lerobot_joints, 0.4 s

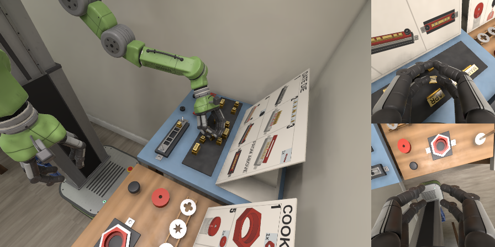R joints 4 -35 76 74 123 147 -138, 425 -210 192, 4 3 -100, -24 -97 -4, 30, tips 18 -23 147, 18 22 146, -18 22 146, -18 -23 147. L joints 9 17 11 57 53 -66 51, 678 171 49, 56 -39 -73, -58 -82 0, 0, tips 18 5 146, 18 -7 146, -18 -12 147, -18 14 147. Torso joints 842. Base. Camera 766 -280 566, -30 63 -72, 90 45 2
{"right_j1.pos": 3.5, "right_j2.pos": -35.4, "right_j3.pos": 76.5, "right_j4.pos": 73.7, "right_j5.pos": 122.6, "right_j6.pos": 147.1, "right_j7.pos": -138.3, "right_grip.pos": 24, "right_thumb_x.pos": 18.4, "right_thumb_y.pos": -23.2, "right_thumb_z.pos": 147.1, "right_index_x.pos": 18.4, "right_index_y.pos": 22.4, "right_index_z.pos": 146.5, "right_middle_x.pos": -18.4, "right_middle_y.pos": 22.4, "right_middle_z.pos": 146.5, "right_ring_x.pos": -18.4, "right_ring_y.pos": -22.9, "right_ring_z.pos": 146.7, "left_j1.pos": 9.0, "left_j2.pos": 17.3, "left_j3.pos": 10.8, "left_j4.pos": 56.8, "left_j5.pos": 52.8, "left_j6.pos": -66.1, "left_j7.pos": 51.5, "left_grip.pos": 0, "left_thumb_x.pos": 18.4, "left_thumb_y.pos": 5.4, "left_thumb_z.pos": 146.2, "left_index_x.pos": 18.4, "left_index_y.pos": -6.9, "left_index_z.pos": 146.0, "left_middle_x.pos": -18.4, "left_middle_y.pos": -12.4, "left_middle_z.pos": 146.7, "left_ring_x.pos": -18.4, "left_ring_y.pos": 13.6, "left_ring_z.pos": 146.5, "t1.pos": 842.5, "forward.pos": 0.0, "left.pos": 0.0, "turn_left.pos": 0.0}

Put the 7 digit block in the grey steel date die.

{"right_j1.pos": 3.6, "right_j2.pos": -35.7, "right_j3.pos": 76.6, "right_j4.pos": 74.0, "right_j5.pos": 122.6, "right_j6.pos": 147.1, "right_j7.pos": -138.4, "right_grip.pos": 24, "right_thumb_x.pos": 18.4, "right_thumb_y.pos": -23.2, "right_thumb_z.pos": 147.1, "right_index_x.pos": 18.4, "right_index_y.pos": 23.0, "right_index_z.pos": 146.8, "right_middle_x.pos": -18.4, "right_middle_y.pos": 23.0, "right_middle_z.pos": 146.8, "right_ring_x.pos": -18.4, "right_ring_y.pos": -23.1, "right_ring_z.pos": 147.0, "left_j1.pos": 5.4, "left_j2.pos": 4.4, "left_j3.pos": 20.6, "left_j4.pos": 71.6, "left_j5.pos": 47.4, "left_j6.pos": -73.3, "left_j7.pos": 68.8, "left_grip.pos": 0, "left_thumb_x.pos": 18.4, "left_thumb_y.pos": 2.6, "left_thumb_z.pos": 144.9, "left_index_x.pos": 18.4, "left_index_y.pos": -2.8, "left_index_z.pos": 144.4, "left_middle_x.pos": -18.4, "left_middle_y.pos": -6.1, "left_middle_z.pos": 144.5, "left_ring_x.pos": -18.4, "left_ring_y.pos": 7.6, "left_ring_z.pos": 144.4, "t1.pos": 842.4, "forward.pos": 0.1, "left.pos": 0.0, "turn_left.pos": 0.0}
